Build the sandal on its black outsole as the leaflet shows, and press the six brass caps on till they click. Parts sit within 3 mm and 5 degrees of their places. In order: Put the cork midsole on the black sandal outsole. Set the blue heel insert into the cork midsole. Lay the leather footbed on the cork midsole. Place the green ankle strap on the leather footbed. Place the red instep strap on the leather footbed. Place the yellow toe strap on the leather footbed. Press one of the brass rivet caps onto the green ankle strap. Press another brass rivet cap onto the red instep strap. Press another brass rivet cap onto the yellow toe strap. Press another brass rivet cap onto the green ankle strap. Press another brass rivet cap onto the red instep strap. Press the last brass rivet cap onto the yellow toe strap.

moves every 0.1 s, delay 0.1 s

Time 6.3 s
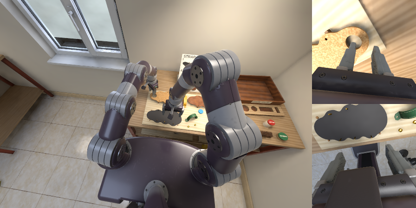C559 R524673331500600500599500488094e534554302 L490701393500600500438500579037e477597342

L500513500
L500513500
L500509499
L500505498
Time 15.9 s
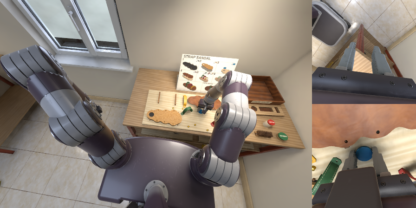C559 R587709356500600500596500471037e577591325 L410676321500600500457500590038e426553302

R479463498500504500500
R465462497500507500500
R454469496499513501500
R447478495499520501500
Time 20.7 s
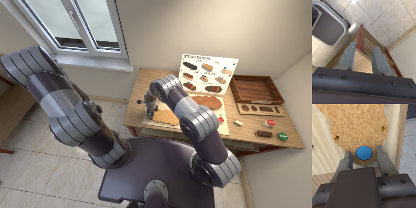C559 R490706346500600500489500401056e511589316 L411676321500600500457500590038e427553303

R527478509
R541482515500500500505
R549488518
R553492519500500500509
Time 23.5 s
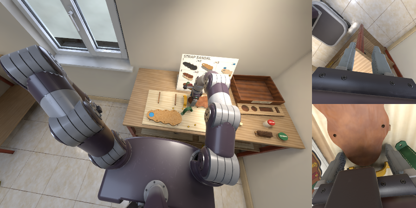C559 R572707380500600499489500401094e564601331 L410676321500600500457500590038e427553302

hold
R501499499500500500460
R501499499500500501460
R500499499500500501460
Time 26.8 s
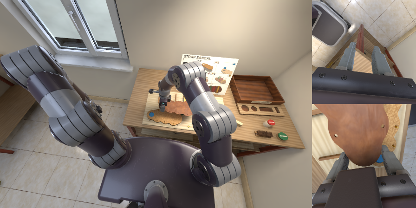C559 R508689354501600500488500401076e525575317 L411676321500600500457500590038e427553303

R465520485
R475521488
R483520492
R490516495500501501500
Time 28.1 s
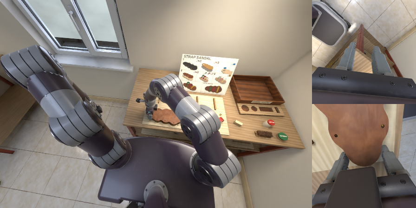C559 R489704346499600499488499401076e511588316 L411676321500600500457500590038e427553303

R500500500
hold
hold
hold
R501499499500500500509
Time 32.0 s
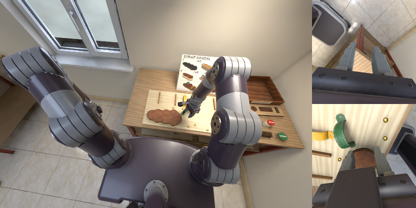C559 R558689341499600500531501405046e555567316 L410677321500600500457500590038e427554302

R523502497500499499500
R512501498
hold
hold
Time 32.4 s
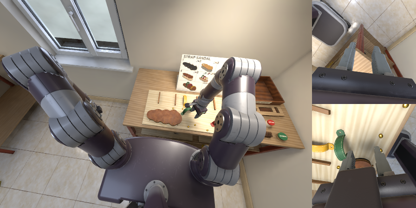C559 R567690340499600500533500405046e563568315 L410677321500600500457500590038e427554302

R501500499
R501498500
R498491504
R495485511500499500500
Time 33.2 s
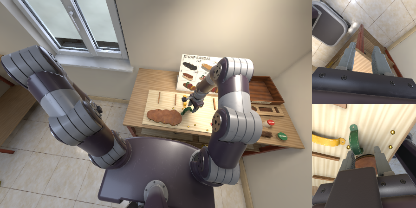C559 R562688351500600499537499407046e559569317 L411677321500600500457500590038e426553303

R497506508
hold
hold
hold
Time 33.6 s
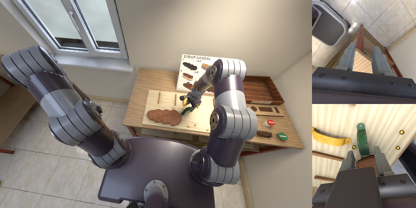C559 R560690355500600500538500407046e557573320 L410677321500600500457500590038e426553303

R500505499500499500500
R500511499500498500500
R501513499
R501512499
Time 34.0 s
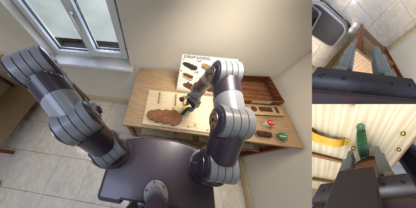C559 R560694354500600500539500408046e558575321 L411677321500600500457500590038e426553303

R500508498
R500505498
hold
hold
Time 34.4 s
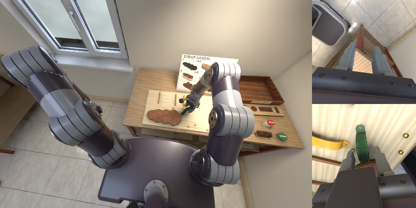C559 R560697354500600500539500408046e558578322 L411677321500600500457500590038e426553303

R501499500500500500460
R501499500500500500460
R500499499500500500463
hold
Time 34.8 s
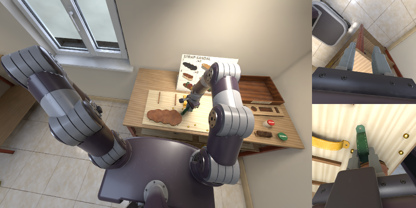C559 R560697354500600500539500408023e558578322 L410677321500600500457500590038e426553303

hold
hold
R497487499
R491475498501499500500
R477472495500493500500
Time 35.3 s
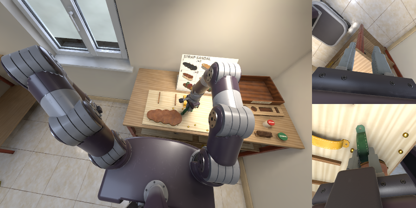C559 R559695354500600500539500408022e557577321 L410677321500600500457500590038e426553303

R463474493499485500500
R453480493499477500500
R449488492499471500500
R448495492499468500500
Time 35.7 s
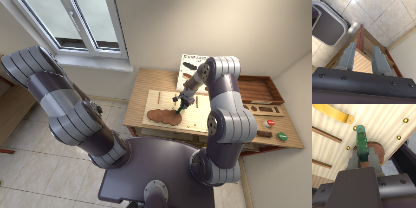C559 R545684352501600500558499419022e547568316 L411677321500600500457500590038e426553303

R448499492499467500500
R448502491499467500500
R449504491499468501500
R455507492499472501500
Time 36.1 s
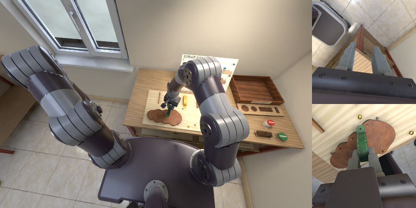C559 R521684348503600500590497456022e532568313 L411677321500600500457500590038e427553303

R462509493500478501500
R472509495500487501500
R482508496
R491505498500499501500
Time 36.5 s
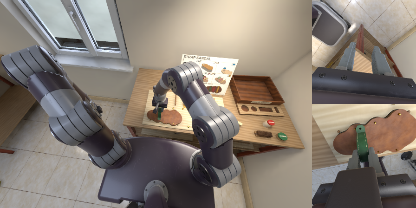C559 R505687345503600500599497487022e521572312 L411677321500600500457500590038e427553303

hold
hold
hold
R500500500
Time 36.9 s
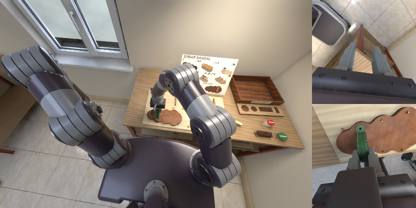C559 R502689345503600500599497488022e520573312 L411677321500600500457500590038e427553303

R500502500
R500503500
R501503499
R501503498
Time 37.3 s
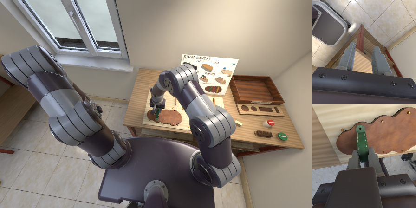C559 R502690345503600500599497488022e519574313 L411677321500600500457500590038e427553303

R501503498
R501503499
R501503499
R501502499
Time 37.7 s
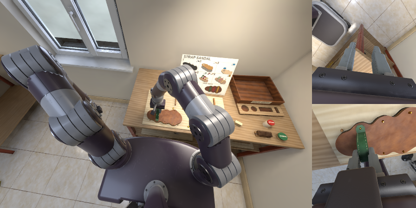C559 R502691345503600499599497488022e519575313 L411677321500600500457500590038e427553303

R500502499
hold
R501500499
hold
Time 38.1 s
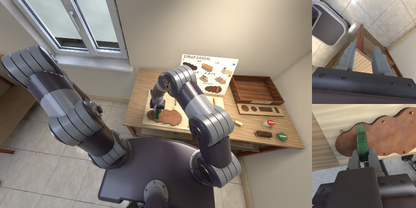C559 R502692345503600500599497488022e519576314 L411677321500600500457500590038e427553303

hold
R501500499500500500524
hold
hold
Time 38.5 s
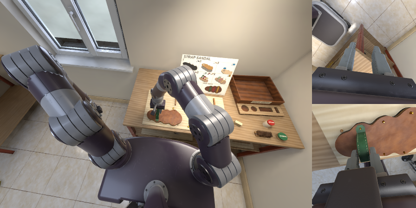C559 R502692345503600500599497488043e519576314 L411677321500600500457500590038e427553303

hold
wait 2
R506487499
R515477497500502500500
R533479494500508500500
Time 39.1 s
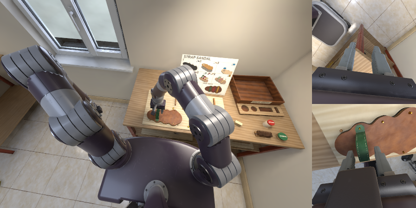C559 R503690345503600500599497488046e520574313 L411677321500600500457500590038e427553303

R550487492500514500500
R558493492501516500500
R561497491501517500503
R562500491500518500500
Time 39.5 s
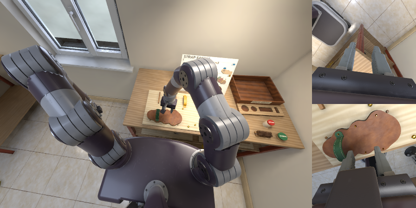C559 R522684343502600500596498471046e532566312 L411677321500600500457500590038e427553303

R562501490500518500500
R562502491500517499500
R562503490500517499504
R562504490500517499500
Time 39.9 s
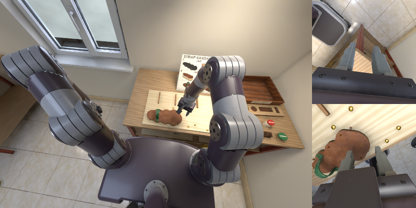C559 R549685340500600500585500447049e550564312 L411677321500600500457500590038e426553303

R562505491500517499500
R562505491500517499500
R562506491500517499500
R562507491500516499500
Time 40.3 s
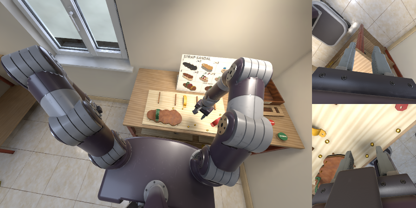C559 R576687337500600500568500427053e568566311 L410677321500600500457500590038e426553303

R561507491500516499500
R556508492500513499500
R549508493500509499500
R537507494500505499500
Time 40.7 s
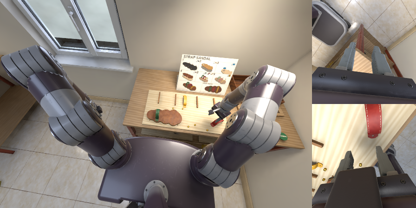C559 R602691334499600500550500413053e585571307 L410677321500600500457500590038e426553303

R524506496
R512503498
R504500499
R501499499
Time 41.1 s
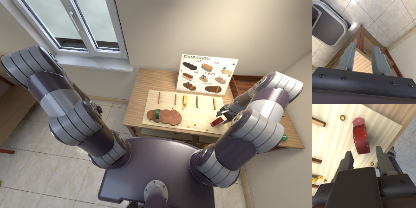C559 R613693332499600500546500411053e592575306 L410677321500600500457500590038e426553303

hold
hold
hold
R499500500
hold
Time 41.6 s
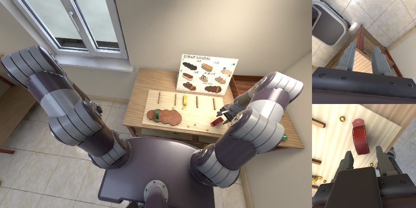C559 R614693332500600500546500411053e593575306 L410677321500600500457500590038e426553303

hold
hold
R500505501
R501510503500499500500
R501512502
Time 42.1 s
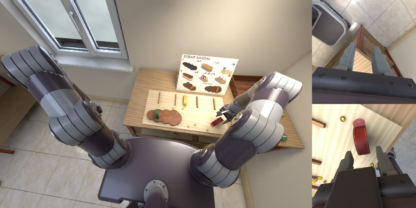C559 R613694333500600500546500411053e593576306 L410677321500600500457500590038e426553303

R500511500
R499509498
R500505499
hold
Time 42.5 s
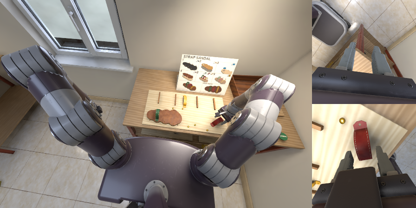C559 R613700333500600500547500412053e594581308 L410677321500600500457500590038e426553303

hold
R500499499500500500460
R499499499500500500460
R500499499500500500468
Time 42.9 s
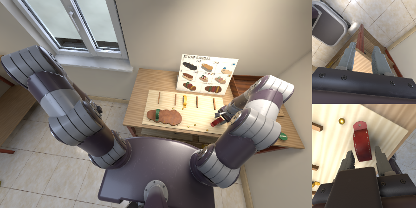C559 R614700333500600500547500412033e594581308 L410677321500600500457500590038e426553303

hold
hold
hold
R488492500501499500500
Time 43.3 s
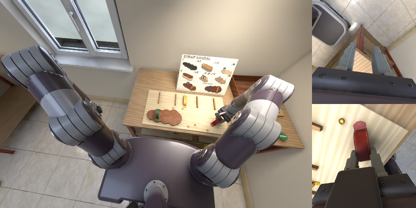C559 R614700333500600499547500412030e594581308 L410677321500600500457500590038e426553303

R475485502500498500500
R460483503500493500500
R448485504500488500500
R443488505500485500500
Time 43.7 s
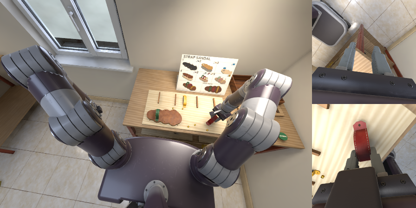C559 R600695335501600500554500416030e587575309 L410677321500600500457500590038e426553303

R442490505499483501500
R442490505499481501500
R441491505500480501500
R441492505500480502500
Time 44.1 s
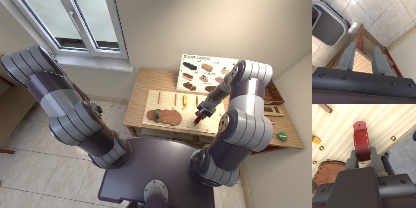C559 R575690337502600500574498433030e570569312 L410677321500600500457500590038e426553303

R441493505500480502500
R441494506500480501500
R441496505500479501500
R441498505500479501500
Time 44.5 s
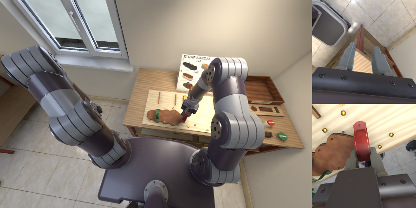C559 R548688339502600500591498459030e551566313 L411677321500600500457500590038e426553303

R442500505499480501500
R447504505499484502500
R455507504500488502500
R467508503501493501500
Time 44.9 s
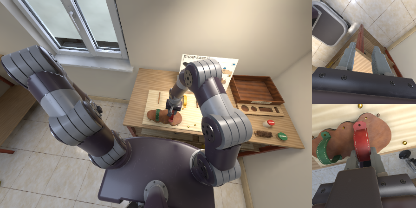C559 R524689341502600499599498484030e535568313 L411677321500600500457500590038e427553303

R479508501
R490505500
hold
hold
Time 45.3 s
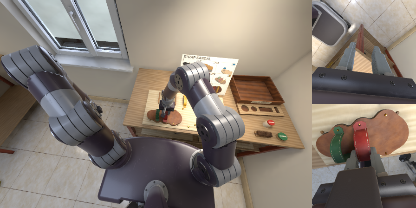C559 R516692342501600500599499488030e528572313 L411677321500600500457500590038e427553303

hold
hold
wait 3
R502501499
R502502499
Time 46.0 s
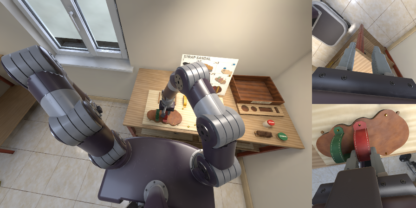C559 R516692342501600500599499488030e528572314 L411677321500600500457500590038e427553303

R501503499
R500503499
R500502499
R501502499
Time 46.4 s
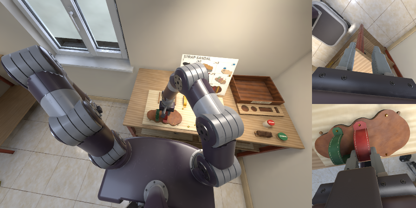C559 R516693342501600500599499488030e527573314 L411677321500600500457500590038e427553303

R501503499
R501503499
R501503499
R501502499
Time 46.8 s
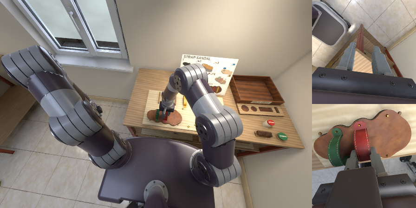C559 R516695342501600500599499488030e527574315 L411677321500600500457500590038e427553303

hold
R501500499
R501500499500500500500
hold
hold
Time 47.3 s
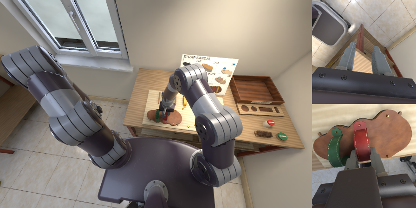C559 R516695342501600500599499488030e527575315 L411677321500600500457500590038e427553303

R501500499500500500524
hold
hold
hold
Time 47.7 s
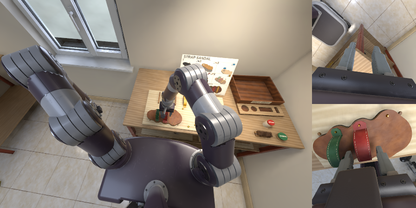C559 R516695342501600499599499488054e527575315 L411677321500600500457500590038e427553303

hold
hold
R502492500
R506485503
R516483512
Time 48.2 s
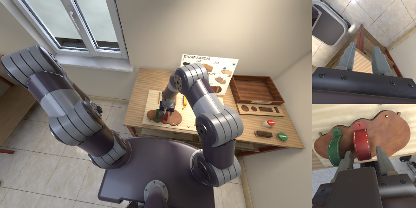C559 R517693342501600500599499488054e528574315 L411677321500600500457500590038e427553303

R527484521500500500497
R536492529
R542502533500500500497
R543508534
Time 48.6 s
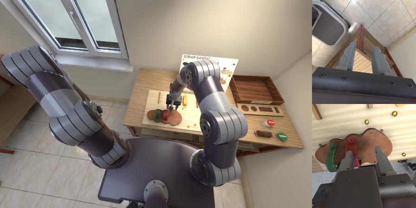C559 R529689353500600499599500488048e536572317 L411677321500600500457500590038e427553303

R542511533501500500500
R541513532
R539513531
R534512526
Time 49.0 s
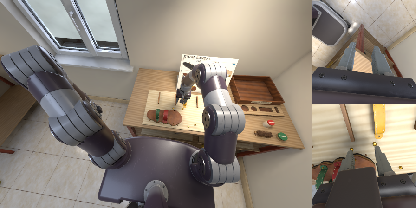C559 R547694368500600499599500488048e548581325 L411677321500600500457500590038e426553303

R527510520
R519507514
R512505508501501500500
R506502504
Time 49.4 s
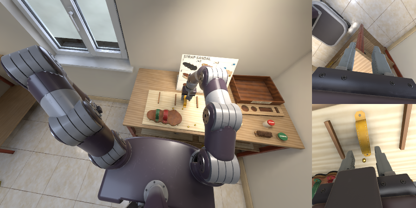C559 R557698376500600499599500488048e555590329 L410677321500600500457500590038e426553303

hold
hold
hold
hold
R500506499500499500500
